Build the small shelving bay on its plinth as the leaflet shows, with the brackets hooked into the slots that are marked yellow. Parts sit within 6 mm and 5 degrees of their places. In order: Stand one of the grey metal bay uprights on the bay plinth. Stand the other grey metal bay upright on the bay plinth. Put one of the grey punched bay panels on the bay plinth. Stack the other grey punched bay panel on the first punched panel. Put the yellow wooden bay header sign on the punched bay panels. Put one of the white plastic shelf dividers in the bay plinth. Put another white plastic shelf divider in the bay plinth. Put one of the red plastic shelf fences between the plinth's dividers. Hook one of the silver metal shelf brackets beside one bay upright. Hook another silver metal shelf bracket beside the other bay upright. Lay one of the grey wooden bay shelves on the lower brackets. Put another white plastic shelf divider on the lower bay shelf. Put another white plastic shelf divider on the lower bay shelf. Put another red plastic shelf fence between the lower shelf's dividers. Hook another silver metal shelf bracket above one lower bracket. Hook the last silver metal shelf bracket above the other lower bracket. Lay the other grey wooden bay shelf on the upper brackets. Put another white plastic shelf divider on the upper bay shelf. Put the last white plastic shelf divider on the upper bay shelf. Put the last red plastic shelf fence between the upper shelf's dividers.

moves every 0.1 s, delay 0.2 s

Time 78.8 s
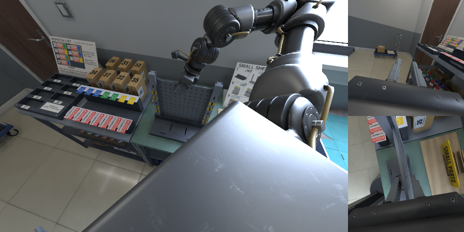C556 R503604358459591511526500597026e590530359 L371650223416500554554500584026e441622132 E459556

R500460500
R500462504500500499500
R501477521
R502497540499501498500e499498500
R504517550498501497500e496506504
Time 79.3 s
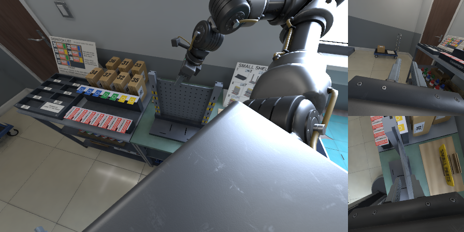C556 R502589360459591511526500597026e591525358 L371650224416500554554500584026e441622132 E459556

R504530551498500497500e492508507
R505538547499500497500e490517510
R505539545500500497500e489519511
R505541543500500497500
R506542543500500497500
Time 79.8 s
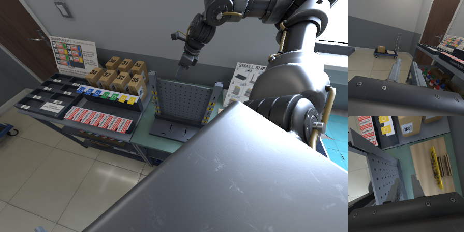C556 R505602384464593508526502597026e587530361 L371650223416500554554500584026e441622132 E459556

R507544543500500497500
R508544542500500497500
R508545540500500497500
R508545539501500497500
R508548537501499497500
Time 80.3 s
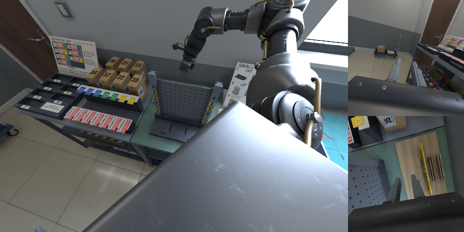C556 R508621403468595506526502597026e577537366 L371650223416500554554500584026e441622132 E459556

R507548534501499496500e470528511
R505549526501499496500e472533509
R501544516501500497500e477530506
R500529507e486517504
Re495506502
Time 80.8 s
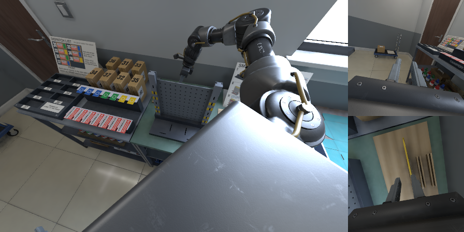C556 R511644419474596506524501597026e564550371 L371650223416500554554500584026e441622132 E459556

hold
hold
R500500500
hold
hold
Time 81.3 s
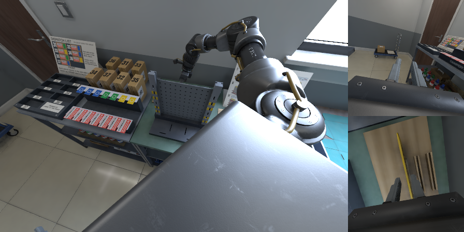C556 R511648420475597507525500597026e562552372 L371650224416500554554500584026e441622132 E459556

hold
R498509500
R495520501
R493527502
R493527503
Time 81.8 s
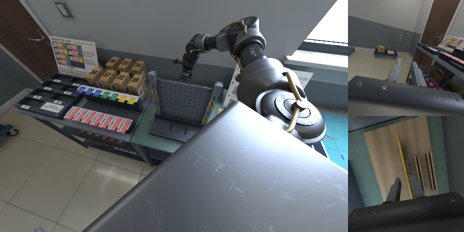C556 R510650420475597507525500597026e560554372 L371650224416500554554500584026e441622132 E459556

R494522502
R496517501
R498509501
hold
hold
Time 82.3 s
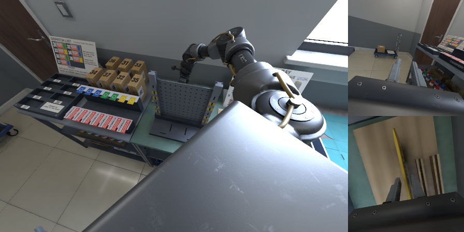C556 R508662421475597506525500597026e555561372 L371650223416500554554500584026e441622132 E459556

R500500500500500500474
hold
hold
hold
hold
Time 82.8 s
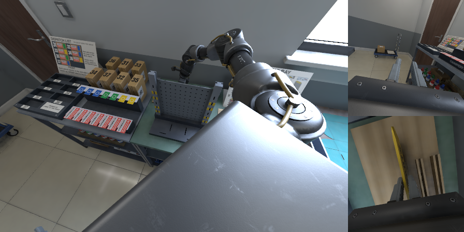C556 R508662421475597507525500597005e555561372 L371650223416500554554500584026e441622132 E459556

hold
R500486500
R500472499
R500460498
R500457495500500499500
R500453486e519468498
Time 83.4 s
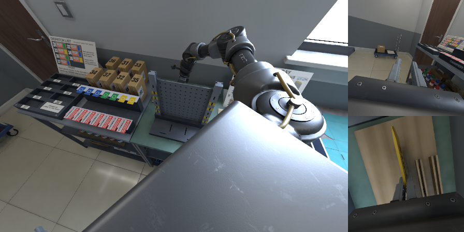C556 R508655421475597507525500597006e558555372 L371650223416500554554500584026e441622132 E459556

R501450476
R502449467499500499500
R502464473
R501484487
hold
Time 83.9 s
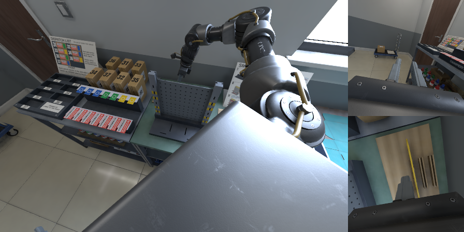C556 R508630410476597507525499597000e570542370 L371650224416500554554500584026e441622132 E459556

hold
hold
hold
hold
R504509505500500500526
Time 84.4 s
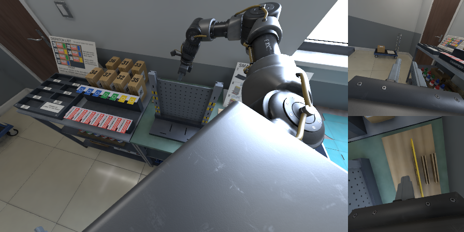C556 R508630409476597506525500597000e570542369 L371650223416500554554500584026e441622132 E459556

R508521511
R516531518500500501500
R520534520
R519534518
R512530512
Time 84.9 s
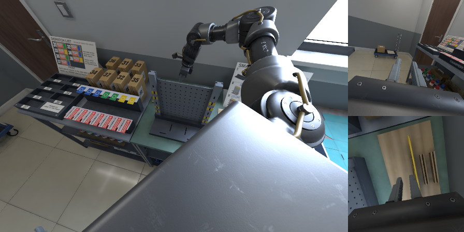C556 R513640415475597506525500597026e569547370 L371650223416500554554500584026e441622132 E459556

R506519506
hold
hold
hold
hold
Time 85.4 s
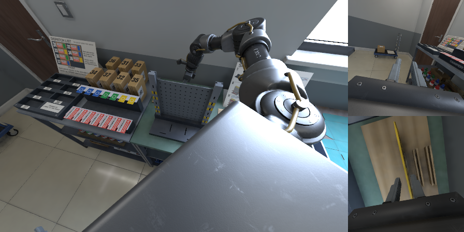C556 R517649418475597506525500597026e568552370 L371650223416500554554500584026e441622132 E459556

hold
hold
hold
R493500502
R485500504
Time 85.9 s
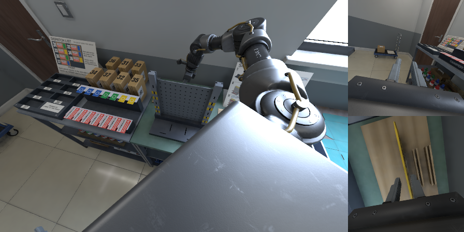C556 R516648419475597506525500597026e568552370 L371650223416500554554500584026e441622132 E459556

R480500505
R481500504
R488500502
R495500501
hold
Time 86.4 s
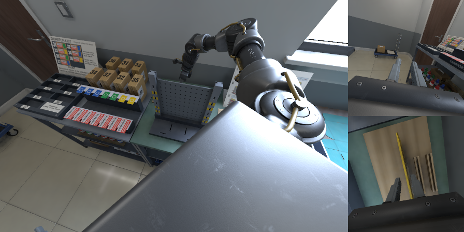C556 R509648420475597506525500597026e561553372 L371650223416500554554500584026e441622132 E459556

hold
hold
hold
hold
hold
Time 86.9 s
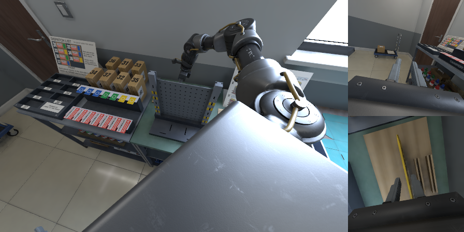C556 R509648421475597506525500597026e560553372 L371650223416500554554500584026e441622132 E459556

R501500500
hold
R501500500
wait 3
R499510500
R498520500
R497527500e488512501
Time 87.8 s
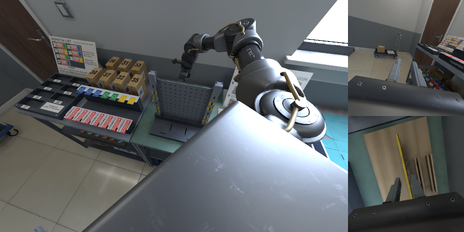C556 R509649421475597507525500597026e560554372 L371650224416500554554500584026e441622132 E459556

R497525501e488514502
R497521501500499500500e489512500
R497517500
R498509501
R499504500
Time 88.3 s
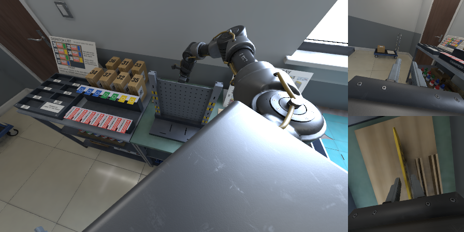C556 R508660421475597506524500597026e555560372 L371650223416500554554500584026e441622132 E459556

hold
R500500500500500500474
R500499500
hold
hold
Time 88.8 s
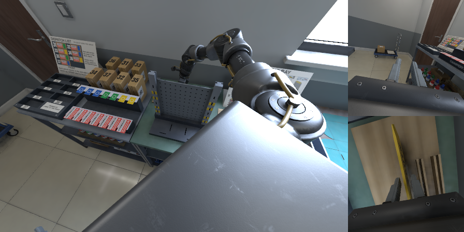C556 R507662421475597506524500597022e554561372 L371650223416500554554500584026e441622132 E459556

hold
hold
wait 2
R500486500
R500473500
R500461498
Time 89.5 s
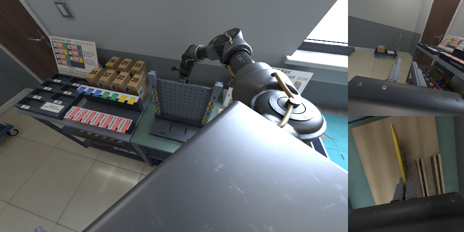C556 R507661421475597506524500597005e555560372 L371650223416500554554500584026e441622132 E459556

R501457494500500500500
R501452485
R501450474
R501450466500500501500e535471491
R500450462
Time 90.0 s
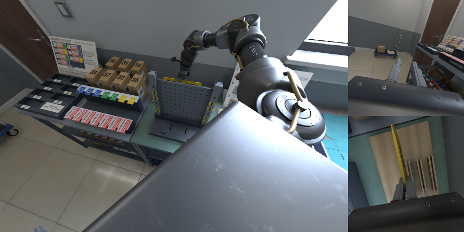C556 R508639416475597507524500597005e565547371 L371650223416500554554500584026e441622132 E459556

R499451460
R498451460
R497451461
R496452462
R496451462e508480493
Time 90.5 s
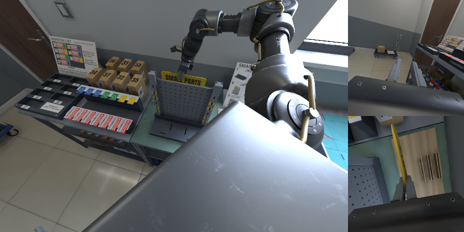C556 R507615397474596507524499597005e579537366 L371650223416500554554500584026e441622132 E459556

R496450463e506473492
R496449464e504466490
R496449464499501500500e502462488
R496449464e502461486
R497449464e500461485
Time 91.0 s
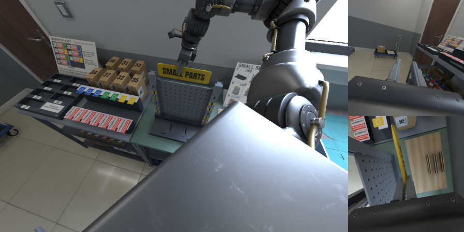C556 R505591379474596507525500597005e582523361 L371650223416500554554500584026e441622132 E459556

R499449464499500499500e501459482
R500452463e501462481
R502466466
R502480470
R502493482499500499500
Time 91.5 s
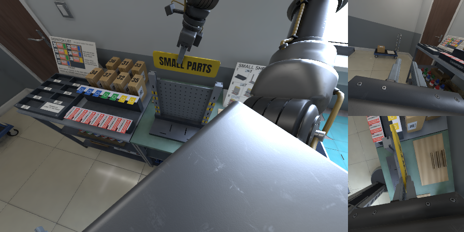C556 R505568361474596507525499597005e584506354 L371650224416500554554500584026e441622132 E459556

R501498493
hold
hold
hold
hold
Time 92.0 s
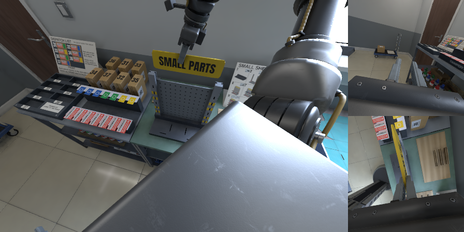C556 R505567358475597507525500597005e584505352 L371650223416500554554500584026e441622132 E459556

hold
R499507500
R498515501
R498518501
R499514501
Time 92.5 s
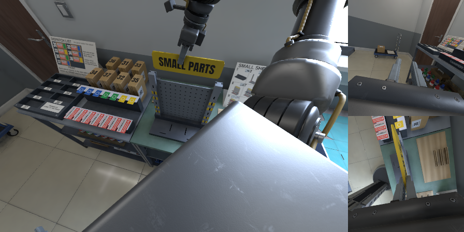C556 R505570358475597507525500597005e584506353 L371650224416500554554500584026e441622132 E459556

R500512500
R500510499
R500507499
hold
hold
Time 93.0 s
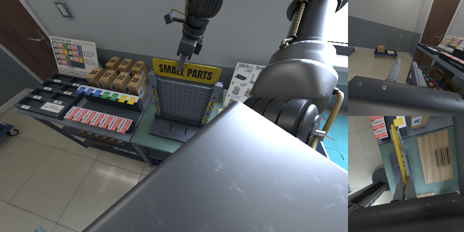C556 R505575358475597507525500597005e583509355 L371650224416500554554500584026e441622132 E459556

hold
R500507500
R501515500
R501517500
R500512501e500503501
R500506500
